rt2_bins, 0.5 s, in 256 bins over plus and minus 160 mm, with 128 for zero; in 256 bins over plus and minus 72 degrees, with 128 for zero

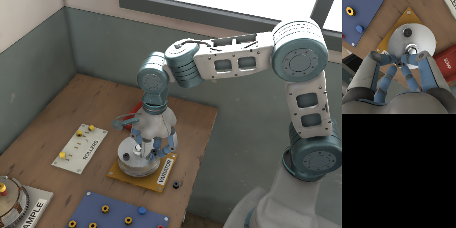R 429 -25 91, 0 0 -100, 18 -98 0, 23, tips 0 -21 157, 21 0 157, 0 21 157, -21 0 157. Camera 130 449 764, 34 -64 -69, -86 -52 5

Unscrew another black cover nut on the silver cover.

0 128 128 127 128 128 105 219 128 128 128 128 128 128 128 128 128 128 128 128
